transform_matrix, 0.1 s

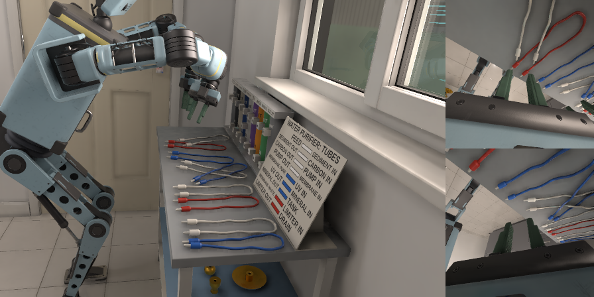R 462 -166 155, -39 -37 -84, 86 -47 -20, 28. L 451 3 154, -16 -8 -98, 40 -92 1, 28. Base. Camera 275 -1451 524, 22 91 -35, 98 -20 8
right matrix: 0.323 0.860 -0.394 0.462 0.804 -0.469 -0.366 -0.166 -0.500 -0.199 -0.843 0.155; gripper: 0.028
left matrix: 0.903 0.399 -0.156 0.451 0.391 -0.917 -0.083 0.003 -0.177 0.014 -0.984 0.154; gripper: 0.028
base: 0.000 0.000 0.000

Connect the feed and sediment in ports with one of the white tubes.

right matrix: 0.323 0.860 -0.395 0.462 0.804 -0.469 -0.366 -0.166 -0.500 -0.199 -0.843 0.155
left matrix: 0.897 0.400 -0.190 0.450 0.388 -0.917 -0.098 0.004 -0.213 0.014 -0.977 0.141; gripper: 0.024
